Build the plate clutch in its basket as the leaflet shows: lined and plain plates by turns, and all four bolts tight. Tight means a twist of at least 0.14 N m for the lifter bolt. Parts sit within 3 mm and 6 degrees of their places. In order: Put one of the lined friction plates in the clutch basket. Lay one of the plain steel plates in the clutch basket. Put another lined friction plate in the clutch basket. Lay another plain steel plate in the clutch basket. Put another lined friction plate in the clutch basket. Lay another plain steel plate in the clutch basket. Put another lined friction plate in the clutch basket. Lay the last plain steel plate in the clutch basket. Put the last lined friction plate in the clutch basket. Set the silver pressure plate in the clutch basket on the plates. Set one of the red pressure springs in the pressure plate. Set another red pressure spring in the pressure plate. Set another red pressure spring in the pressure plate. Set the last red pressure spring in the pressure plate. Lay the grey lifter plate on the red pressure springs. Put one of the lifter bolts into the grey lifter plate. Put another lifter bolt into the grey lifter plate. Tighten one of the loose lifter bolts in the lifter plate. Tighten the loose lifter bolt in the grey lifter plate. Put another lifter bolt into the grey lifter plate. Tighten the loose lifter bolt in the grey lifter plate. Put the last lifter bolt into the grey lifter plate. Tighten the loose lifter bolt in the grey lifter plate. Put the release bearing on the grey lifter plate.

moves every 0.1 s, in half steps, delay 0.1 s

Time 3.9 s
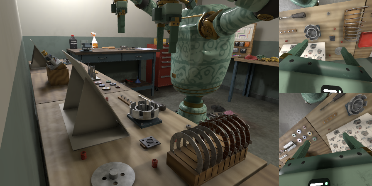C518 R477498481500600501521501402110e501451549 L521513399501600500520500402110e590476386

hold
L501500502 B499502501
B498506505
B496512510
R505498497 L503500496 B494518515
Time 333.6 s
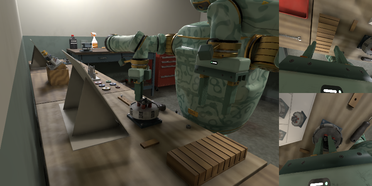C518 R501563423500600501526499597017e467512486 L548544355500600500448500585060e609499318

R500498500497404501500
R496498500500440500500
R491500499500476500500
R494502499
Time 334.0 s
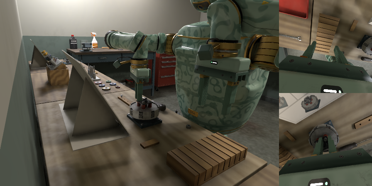C518 R500562423500600501471499596017e467507487 L548544355500600500448500585060e609499318

R498504499
hold
hold
hold
R502500501500500500483
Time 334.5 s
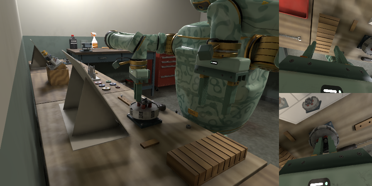C518 R499563423500600500471500596017e467507487 L548544355500600500448500585060e609499318

hold
hold
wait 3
R500500504500542500500
R500500507501584498500
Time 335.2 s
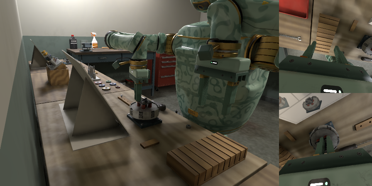C518 R499563422500600500471500596009e467507487 L548544355500600500448500585060e609499318

R500500507501602498500
R500500507501602498500
R501500505501604498500
R503500506503596499500
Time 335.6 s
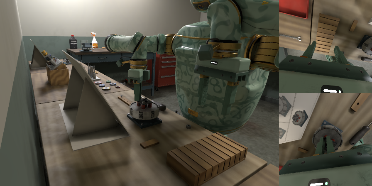C518 R500563423500600500535500594009e466512488 L548544355500600500448500585060e609499318

R502500504502562501500
R502500501500524500500
hold
hold
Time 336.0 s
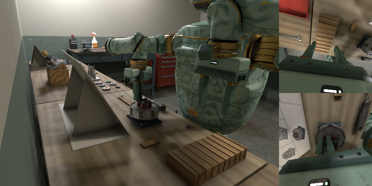C518 R500563424500600500573500568010e467516488 L548544355500600500448500586060e609499318

hold
R500500500500500500512
hold
hold
hold
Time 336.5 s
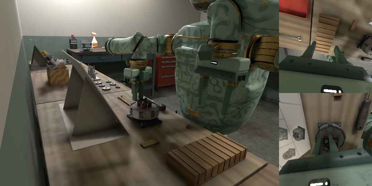C518 R500563424500600500573500568022e466516488 L548544355500600500448500585060e609499318

R502492501
R502478501
R493472519500478500500
R479476552500440500500
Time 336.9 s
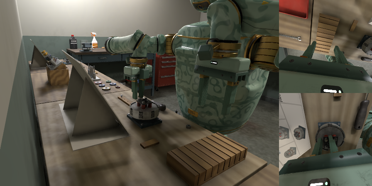C518 R500561424500600500572500569022e466515488 L548544355500600500448500585060e609499318

R466482579499410502500
R462486589499400502500
R462490589501400503500
R463494587502400501500
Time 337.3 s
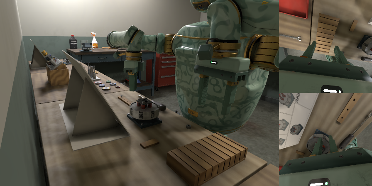C518 R493557440500600499518501598022e466508504 L548544355500600500448500586060e609499318

R463500587502400501500
R463506587502402501500
R464512586501402503500
R464520583501400503500
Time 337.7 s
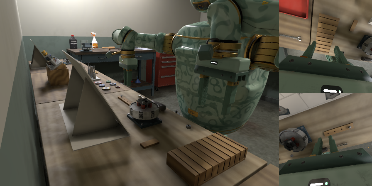C518 R486558458500600500448500586022e472505527 L548544355500600500448500585060e609499318

R464526583502400501500
R464530586503400502500
R467536580502406501500
R472542569502418501500
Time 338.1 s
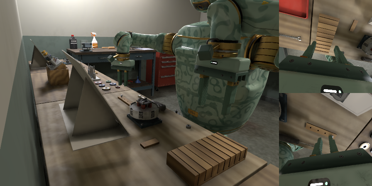C518 R480564476500600500405500530022e482507546 L548544355500600500448500585060e609499318

R481538549502442501500
R490520525502472501500
hold
hold
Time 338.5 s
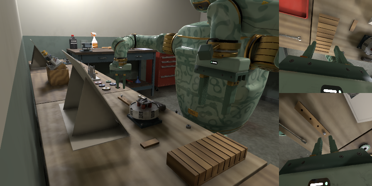C518 R476570484501600500400501496022e490510555 L548544355500600500448500585060e609499318

hold
hold
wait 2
R506522497
R510544494499500502500
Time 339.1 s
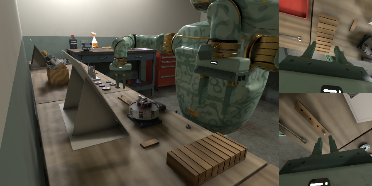C518 R476570484500600500400500497022e490510555 L548544355500600500448500586060e609499318

R507550495
R504540498
R502522501
R502506501
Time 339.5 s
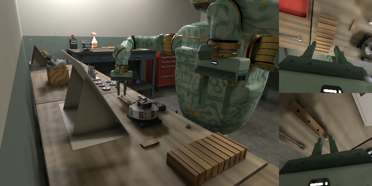C518 R477580483500600500400500497022e489512553 L548544355500600500448500586060e609499318

hold
hold
hold
R500500500500500500478
hold
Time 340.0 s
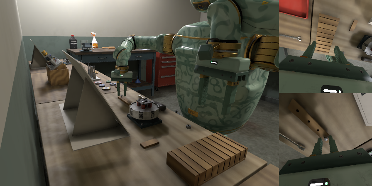C518 R478580483500600500400500497022e489512553 L548544355500600500448500586060e609499318

hold
hold
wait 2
R500480500
R503460495500492500500
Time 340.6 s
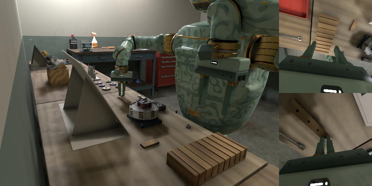C518 R478580483500600500400500497009e489512553 L548544355500600500448500585060e609499318

R520444470500458500500
R537438440500422500500e457466450
R545436422500402500500
R546436420501398498500
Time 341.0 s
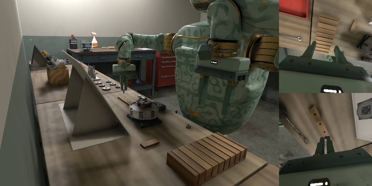C518 R482568475499600500408499460009e485509549 L548544355500600500448500585060e609499318

R548438421501396498500
R548444421500396500500
R550454418498396499500
R549464415498398499500
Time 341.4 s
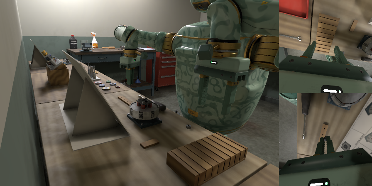C518 R491556458499600500461500408009e474499530 L548544355500600500448500586060e609499318

R550474413498398499500
R554484411498396499500
R557498410498398499500
R557508406498398499500
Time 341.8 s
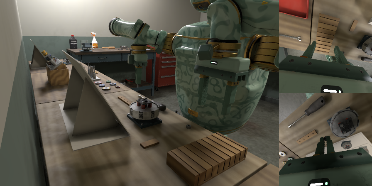C518 R501551440499600500533500406009e469491507 L548544355500600500448500586060e609499318

R557512406498396499500
R554514411497402501500
R536520442497438501500
R515524478498476499500
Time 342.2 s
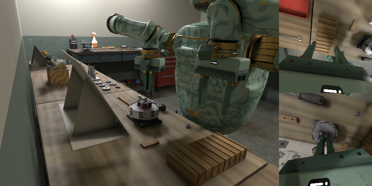C518 R511554421499600501586501450009e471488483 L548544355500600500448500585060e609499318

R503518499
hold
hold
hold
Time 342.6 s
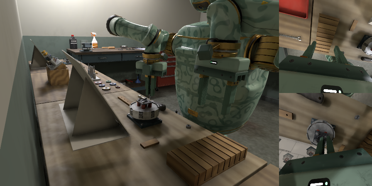C518 R512557421500600500589500453009e471490479 L548544355500600500448500586060e609499318

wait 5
R500500500
R500502500
R500506500
R500508500
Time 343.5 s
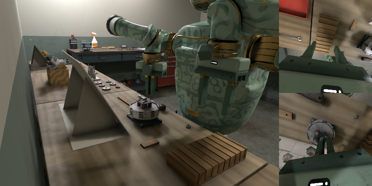C518 R512557420500600500588500453009e471490479 L548544355500600500448500585060e609499318

R500508500
R502506501
R502504501
R502504501
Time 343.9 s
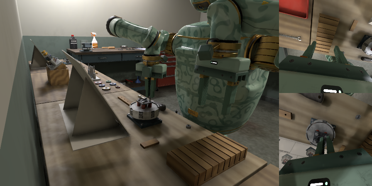C518 R512559420500600500588500453009e471491479 L548544355500600500448500585060e609499318

hold
R499500502
R499500502
R500502500
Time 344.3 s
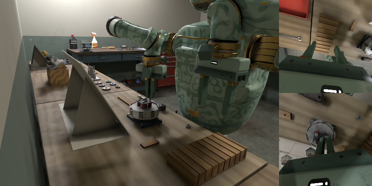C518 R512559420500600500588500453009e471492479 L548544355500600500448500585060e609499318

R500504500
hold
R502502501
R502504501
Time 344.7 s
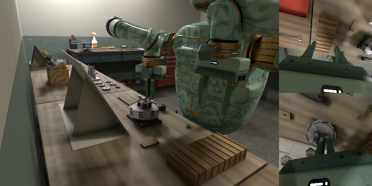C518 R511560420500600500588500453009e471492479 L548544355500600500448500585060e609499318

hold
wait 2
R500500500
R500504500
R502506501
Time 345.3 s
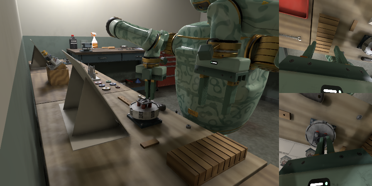C518 R511561420500600500588500453009e471492478 L548544355500600500448500585060e609499318

R502508501
R499508502
R499510502
hold
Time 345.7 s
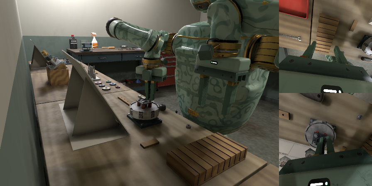C518 R512562420500600500588500453009e471493478 L548544355500600500448500585060e609499318

R499500502
hold
hold
hold
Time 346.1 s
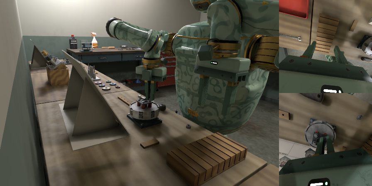C518 R512562420500600500588500453009e471493478 L548544355500600500448500585060e609500318

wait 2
R499500502500506500500
R499500502500516500500
R499500502500540500500
R499500502500566500500
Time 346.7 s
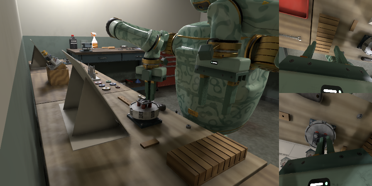C518 R512562420500600500586500449009e470493478 L548544355500600500448500585060e609499318

R499500502501592498500
R499500502501610498500
R499500502501618498500
R499500502501618498500
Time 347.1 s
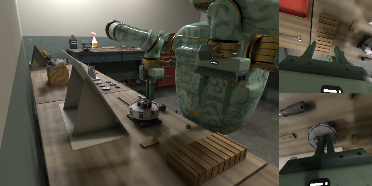C518 R512562420500600500541500409009e470496478 L548544355500600500448500585060e609499318

R499500502501618498500
R499500502501618498500
R499500502501618498500
R499500502501618498500e498530499
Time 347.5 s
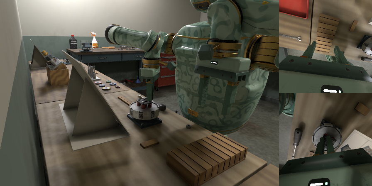C518 R512562420500600500458500409009e469501478 L548544355500600500448500585060e609499318

R499500502501618498500
R499500502501618498500
R499500502503618499500e499536497
R499500502503618499500
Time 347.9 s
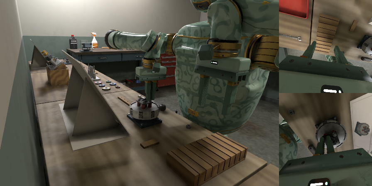C518 R512562420500600500404500472009e468507479 L548544355500600500448500585060e609499318

R497500501501616498500
R497500501500618500500
R497500501502620501500
R496500502503618499500
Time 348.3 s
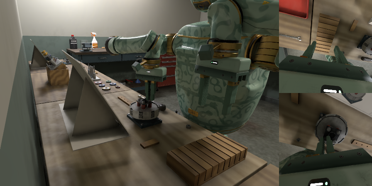C518 R512562420500600500416500555009e468515478 L548544355500600500448500585060e609499318

R496500502501618498500
R496500502500618500500e505540496
R496500502502618501500
R496500502503618499500e505522496
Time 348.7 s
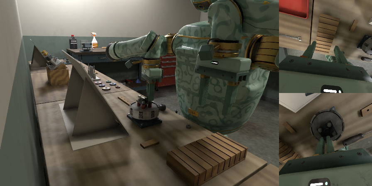C518 R512562420500600500486500599009e469522477 L548544355500600500448500585060e609499318

R496500502501618498500e502504501
R496500502500610500500e499494502
R496498502502572501500
hold
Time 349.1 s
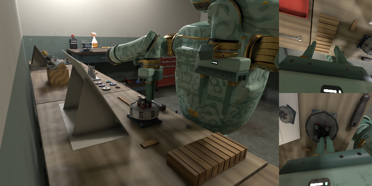C518 R512562420501600499564500577009e470525477 L548544355500600500448500585060e609499318

hold
hold
R499500502500500500500
hold
hold
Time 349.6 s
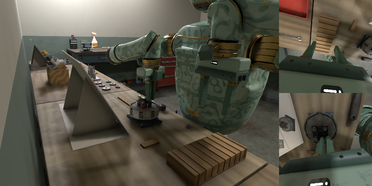C518 R512562420501600500573500568009e470525477 L548544355500600500448500586060e609499318

hold
R500500500500500500500
hold
hold
hold
R500500500500500500500
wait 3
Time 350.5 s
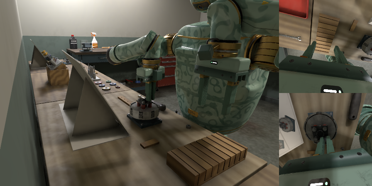C518 R512562420501600500574500567009e470525477 L548544355500600500448500586060e609499318

R499500502500492500510
R498498503499482502508
R498498503499456502500
R499498502499430502500
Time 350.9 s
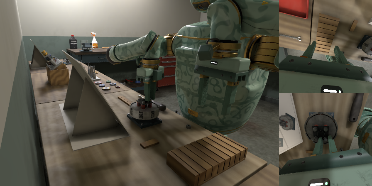C518 R512562420500600499567500574017e470525477 L548544355500600500448500585060e609500318

R500500500502404501500
R500498500499388502500
R502498501499380502500
R502498501499376502500
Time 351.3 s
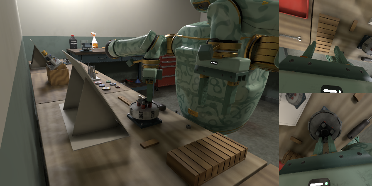C518 R511562420500600500502500600017e469518478 L548544355500600500448500585060e609499318

R502498501499378502500
R500498500500378500500
R502500501500378500500e499474502
R502500501497378501500
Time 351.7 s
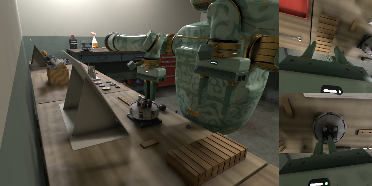C518 R511562420500600501424499565017e468510478 L548544355500600500448500585060e609499318

R502498501497378501500
R500496500499378502500
R500498500499378502500
R500500500500378500500
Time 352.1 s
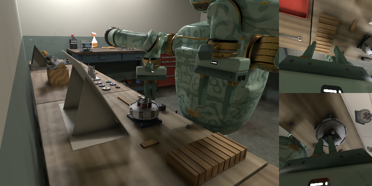C518 R512562420499600500402500482017e469504478 L548544355500600500448500586060e609500318

R502500501500376500500
R502498501499378502500
R502498501499378502500
R500498500499378502500
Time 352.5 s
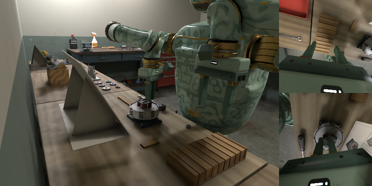C518 R512562420499600500453500412017e470497478 L548544355500600500448500585060e609500318

R500498500500378500500
R500500500500378500500
R502500501499378502500
R502498501499376502500
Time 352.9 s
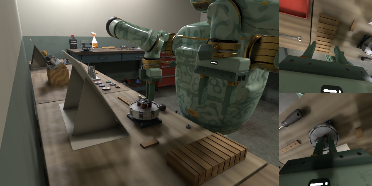C518 R511562420500600500538500408017e471492478 L548544355500600500448500585060e609500318

R500498500499378502500
R500498500500386500500
R502500501500426500500
R502500501500472500500
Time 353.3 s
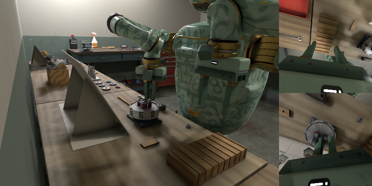C518 R512562420500600500594500466017e472488478 L548544355500600500448500585060e609500318

hold
R500498500
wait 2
R502500501500506500483
R502500501500516500500
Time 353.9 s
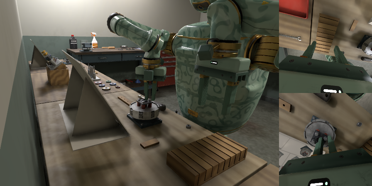C518 R512562420500600500596500471017e472488478 L548544355500600500448500585060e609500318

R499500502500540500500e493516505
R499500502500568500500
R499500502501596498500
R499500502501614498500
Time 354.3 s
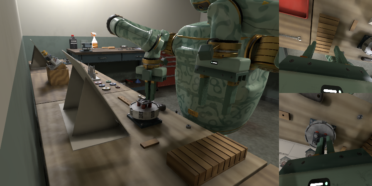C518 R512562420500600500584500446009e471490478 L548544355500600500448500585060e609500318

R499500502501622498500
R499500502501622498500
R499500502501622498500
R499500502501622498500
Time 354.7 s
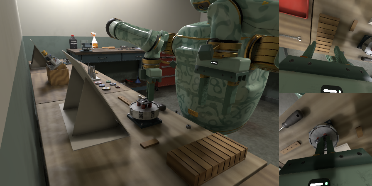C518 R512562420500600500514500401009e470494478 L548544355500600500448500585060e609500318

R499500502500624500500
R499500502500622500500
R499500502501622498500
R499500502501622498500
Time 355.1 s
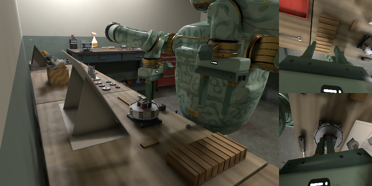C518 R512562420500600500433500426009e469499478 L548544355500600500448500585060e609500318

R499500502501622498500
R499500502501624498500
R499500502501622498500
R499500502503622499500
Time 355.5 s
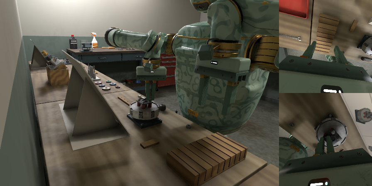C518 R512562420500600500400500506009e468505478 L548544355500600500448500585060e609500318

R499500502503622499500
R497500501501624498500
R497500501501624498500
R497500501501622498500e503542499
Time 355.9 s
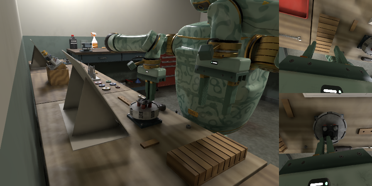C518 R512562420500600500442500581009e468511478 L548544355500600500448500585060e609500318

R497500501503624499500
R496500502503624499500
R496500502500622500500
R496500502500614500500
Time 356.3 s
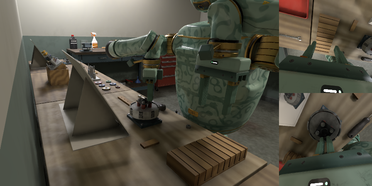C518 R512562420501600500527500596009e469520477 L548544355500600500448500585060e609499318

R496500502502574501500
hold
hold
R498500503500500500500
